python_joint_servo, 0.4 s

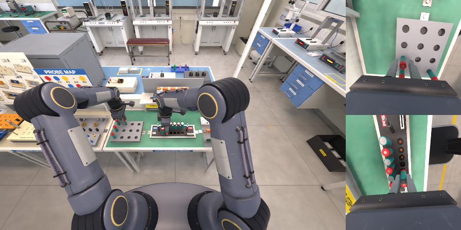R joints -40 52 -13 86 -8 54 -54, 468 36 86, -1 0 -100, -100 0 1, 17. L joints 9 41 -2 83 -22 55 92, 536 312 62, 0 -1 -100, -100 0 0, 30. Torso joints 537. Base. Head 0 50. Camera 51 2 697, 64 0 -77, 0 -100 0
right.servo_j([-0.697, 0.900, -0.233, 1.498, -0.142, 0.947, -0.938])
right.gripper.move(0.017)
left.servo_j([0.156, 0.714, -0.041, 1.441, -0.386, 0.956, 1.602])
left.gripper.move(0.030)
torso.move(0.537)
base.move(0.000, 0.000, 0.000)
head.move(-0.001, 0.871)

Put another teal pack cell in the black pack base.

right.servo_j([-0.688, 0.924, -0.231, 1.507, -0.144, 0.912, -0.936])
right.gripper.move(0.000)
